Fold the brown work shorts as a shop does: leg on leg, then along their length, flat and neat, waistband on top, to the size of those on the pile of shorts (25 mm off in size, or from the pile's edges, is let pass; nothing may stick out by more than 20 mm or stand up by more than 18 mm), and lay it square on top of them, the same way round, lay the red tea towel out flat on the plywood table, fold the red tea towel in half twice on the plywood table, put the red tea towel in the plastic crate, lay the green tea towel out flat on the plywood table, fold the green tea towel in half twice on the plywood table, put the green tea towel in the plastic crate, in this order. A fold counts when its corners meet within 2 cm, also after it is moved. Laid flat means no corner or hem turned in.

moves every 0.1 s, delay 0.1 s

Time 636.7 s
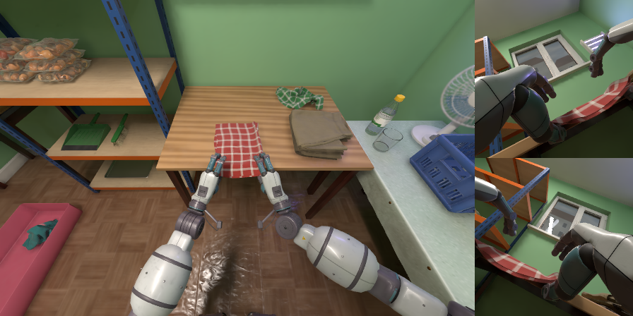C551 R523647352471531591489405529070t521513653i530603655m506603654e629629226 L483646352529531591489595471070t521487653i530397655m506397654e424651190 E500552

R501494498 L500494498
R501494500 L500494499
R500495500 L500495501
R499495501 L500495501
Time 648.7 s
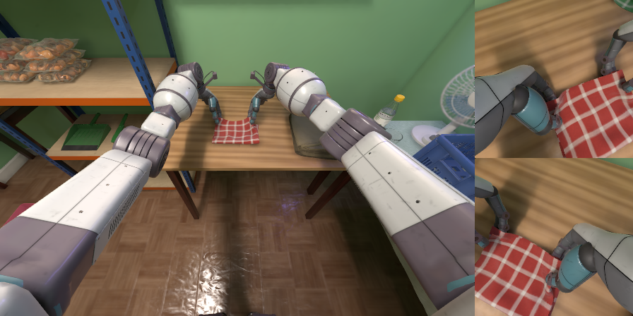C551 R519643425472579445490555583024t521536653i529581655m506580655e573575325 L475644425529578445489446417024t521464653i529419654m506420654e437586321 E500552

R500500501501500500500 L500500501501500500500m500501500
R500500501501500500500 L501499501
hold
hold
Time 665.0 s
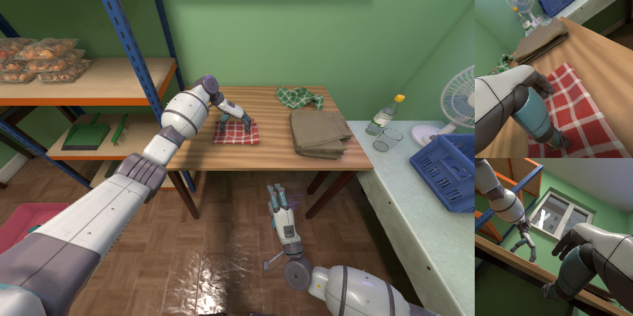C551 R534655321483534593494406533070t521513653i530603654m505603655e640619214 L498647411501600500400501496100t521502653i530382654m506382654e432603311 E500552

L502503495500495501500
L502503493500492500500
L503502491499491500500
L503502491499490501500
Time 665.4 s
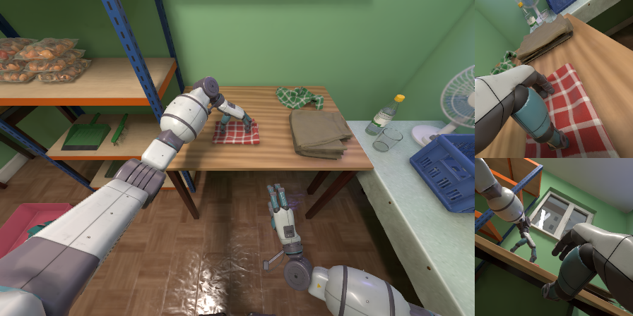C551 R534655321483534593494406533070t521513653i530603654m505603655e640619214 L498648410501600500401501487100t521502653i530382654m506381654e430606309 E500552

L504502491500490501500t501500500
L504503491500490500500
L503503490499490500500
L503503491499490501500
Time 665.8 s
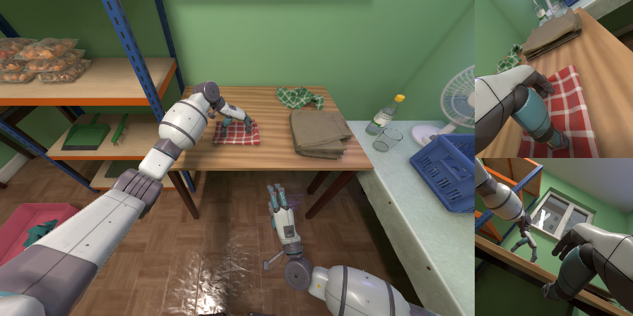C551 R534655321483534593494406533070t521513653i530603654m505603655e640619214 L500648406501600501404501473101t521502653i530382654m506381654e427611304 E500552

L503503491499491501500m500501501
L504503490499491500500
L503503491499491500500
L503503491499491501500m501503500
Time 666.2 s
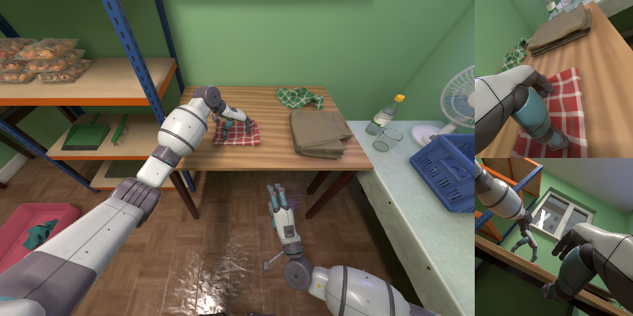C551 R534655321483534593494406533070t521513653i530603654m505603655e640619214 L501647403501600500408501460101t521502653i530382654m505380655e425616299 E500552

L502503493499493501500
L502503494499494501500
L501503496m501503500
hold
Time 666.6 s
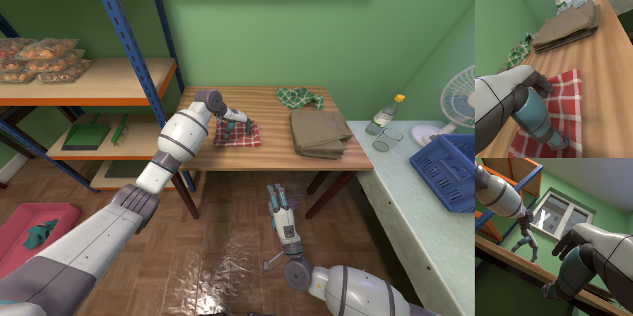C551 R534655321483534593494406533070t521513653i530603654m505603655e640619214 L502648401501600500413501451101t521502653i530382654m506381654e425619296 E500552

Lm501503500
hold
Lt501500500
L500503499500500500500m500503501
L500504499
hold
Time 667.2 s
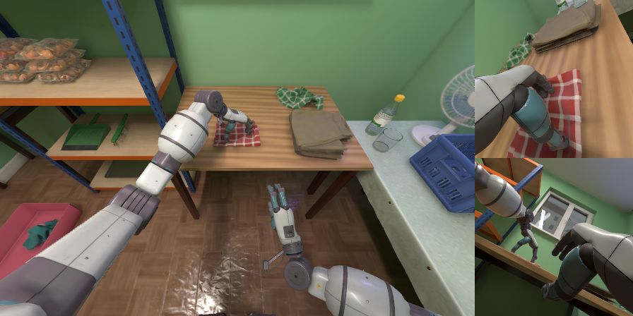C551 R534655321483534593494406533070t521513653i530603654m505603655e640619214 L502648400501600501413501451100t521502653i530382654m506382654e424620295 E500552

L499505499
L499505499499500500500t502500501
hold
L500506499
hold
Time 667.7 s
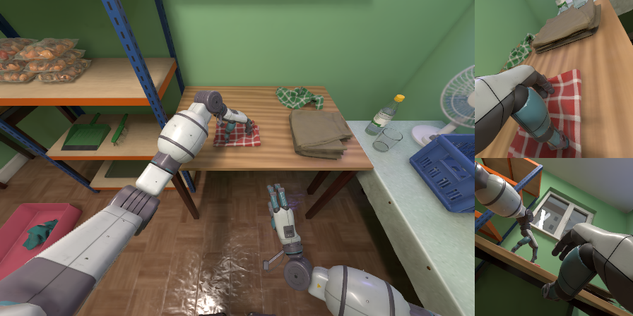C551 R534655321483534593494406533070t521513653i530603654m505603655e640619214 L502648400501600501413502451100t521502654i530382654m506382655e424620295 E500552

Lt502501500i500501500m500501500
L499506499t501496501i500505501m500502500
Lt501491501i500508501m500504500
Lt501489501i500508501
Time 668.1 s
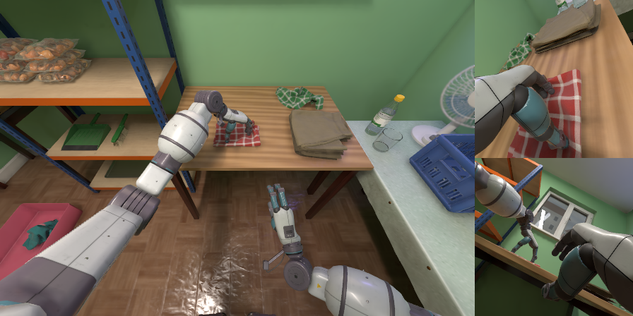C551 R534655321483534593494406533070t521513653i530603654m505603655e640619214 L502648400501600501413501451098t520502654i530385655m506382654e424620295 E500552

hold
L500506500t501494500i500503500
L501506499500498499500t501498500i500501500
L501506498500496499500t501499500
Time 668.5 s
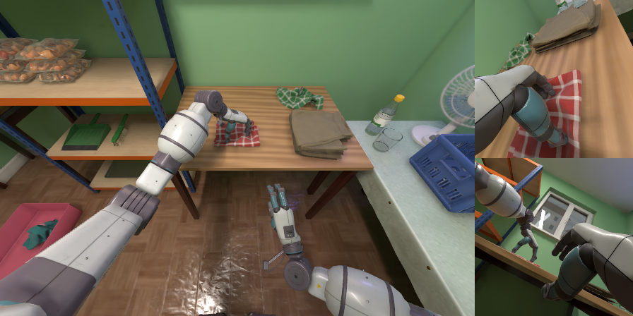C551 R534654321483534593494406533070t521513653i530603654m505603655e640619214 L502648400501600501413501451090t520497654i530389655m506384654e424620295 E500552

L502505496500493500500t502499500
L503506495500492500500t503500500i500499500
L504506494500491500500t503501500
L504506494499490500500
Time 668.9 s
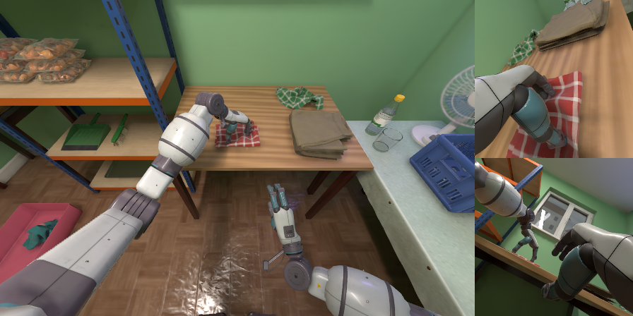C551 R534654321483534593494406533070t521513653i530603654m505603655e640619214 L503648399501600501418502443091t518498653i530389655m506385654e424622293 E500552

L504506494499490500500
L504506494500490500500
L504506494500491500500t503501500i500498499
L504506494499492500500
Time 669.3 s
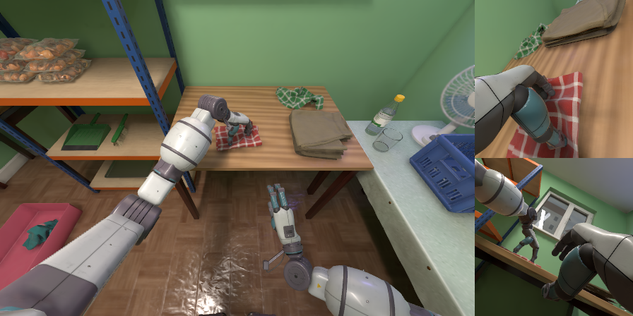C551 R534654321483534593494406533070t521513653i530603654m505603655e640619214 L504648397501600502426502433092t518499653i529389655m506385654e425625290 E500552

L503506495499493500500
L502505496500495500500
L502505497500497500500t503499500
hold
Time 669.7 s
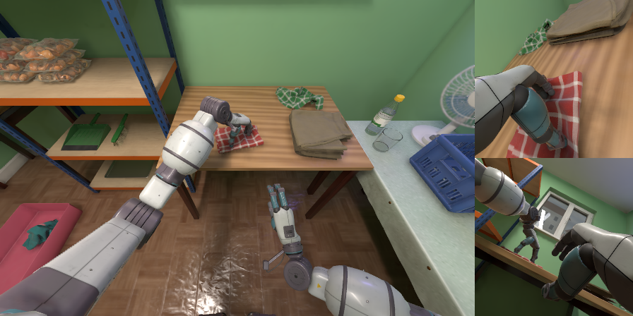C551 R534654321483534593494406533070t521513653i530603654m505603655e640619214 L505648396501600502432502427094t518500653i529387654m505384654e426627288 E500552

L501505499499499499500i501500500
Li501501500
Lt503498501m500503500
L501505497499498500500
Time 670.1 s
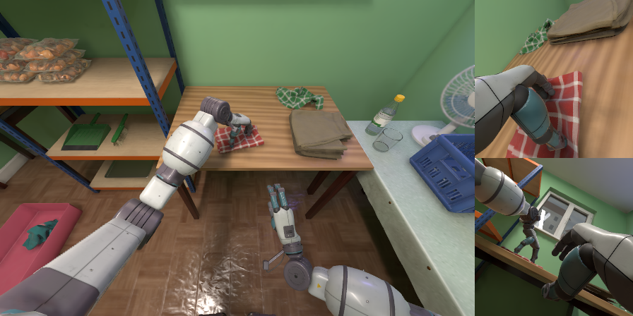C551 R534654321483534593494406533070t521513653i530603654m505603655e640619214 L505648396501600501432502426094t518500653i530388654m505384654e427627288 E500552

L502506496499496500500
L504506495500493500500
L504505494500491500500
L505505493499489500500
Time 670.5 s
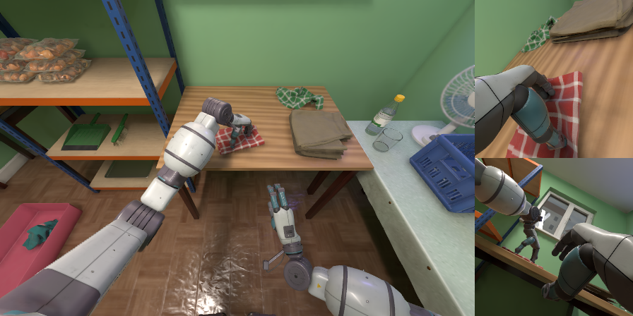C551 R534654321483534593494406533070t521513653i530603654m505603655e640619214 L506648395501600501437501422093t517500653i530388654m505385654e427628287 E500552

L505506493499489499500
L505506493500489499500
L504506492500490500500
L505506492499490500500
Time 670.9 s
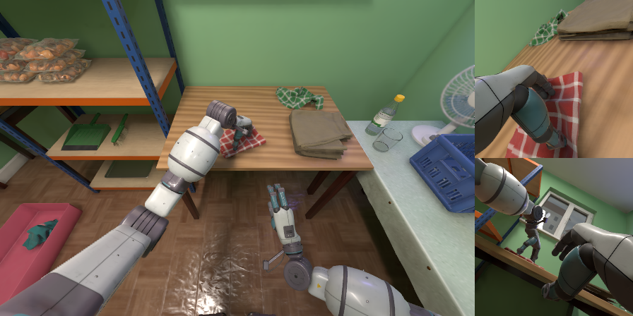C551 R534654321483534593494406533070t521513653i530603654m505603655e640619214 L507648393501600501449501414092t517499653i530388654m505385654e430631284 E500552

L505506493499489500500
L505506493500489500500
L505506493500489500500
L504506493500489500500
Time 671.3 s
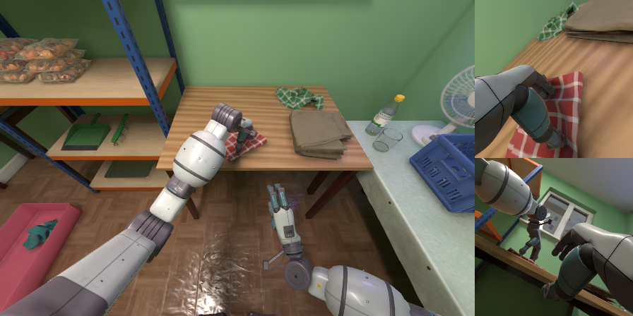C551 R534655321483534593494406533070t521513653i530603654m505603655e640619214 L509648390500600501462501408092t517499653i530388654m505385654e434634281 E500552

L504506493500489499500
L504506493500489500500
L505506493500489500500
L505506494500490500500
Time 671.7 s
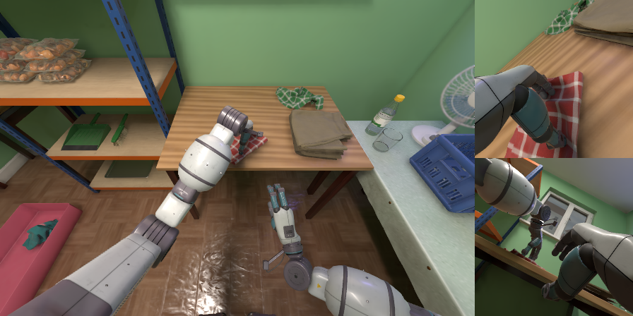C551 R534654321483534593494406533070t521513653i530603654m505603655e640619214 L510648388501600501476501403092t517499653i530388654m505385654e438636278 E500552

L504506494500491500500
L503506495500492500500
L503506496500494500500
hold
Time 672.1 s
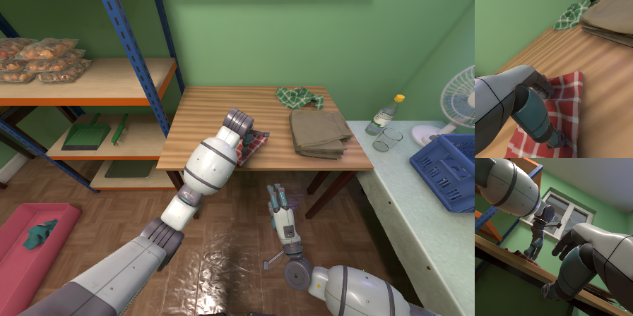C551 R534654321483534593494406533070t521513653i530603654m505603655e640619214 L512648386501600501487501401092t517499653i530388654m506385654e442637277 E500552

L501506498500498500500
hold
hold
hold
L502505498500498500500
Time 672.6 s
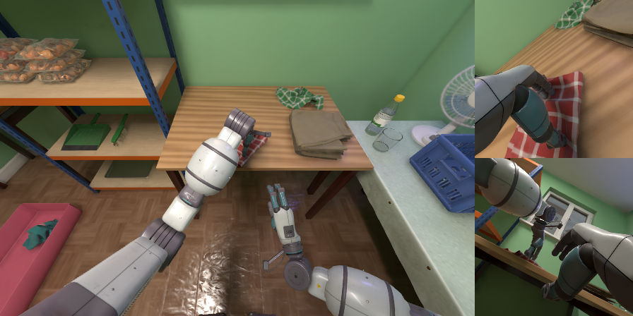C551 R534654321483534593494406533070t521513653i530603654m505603655e640619214 L512648386500600501488501401092t517498653i530388654m506385654e443638276 E500552

L503505497500495500500
L504506495500493499500
L504506494500491500500
L505505493500489500500
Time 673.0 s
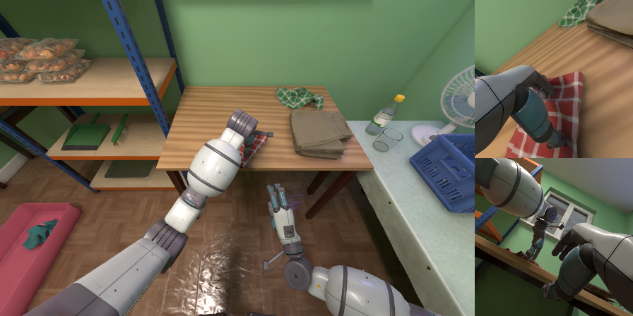C551 R534654321483534593494406533070t521513653i530603654m505603655e640619214 L513648385501600501495501400092t517498653i530388654m506385654e445638275 E500552

L505506493500489500500
L505506494501489500500
L505506494500489500500
L505506493500489500500
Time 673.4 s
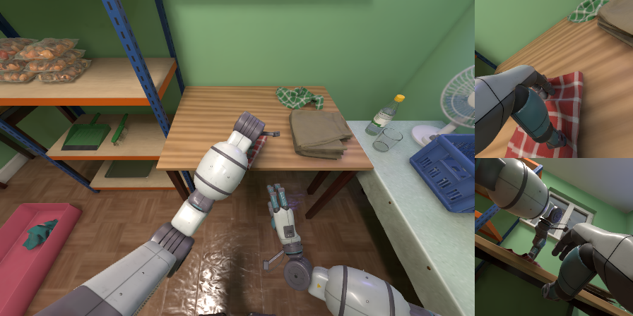C551 R534654321483534593494406533070t521513653i530603654m505603655e640619214 L514648383501600501509501400091t517498653i530388654m506386654e450639274 E500552

L505506494501489501500
L505506493501489501500
L505506494500489500500
L505505494500489500500
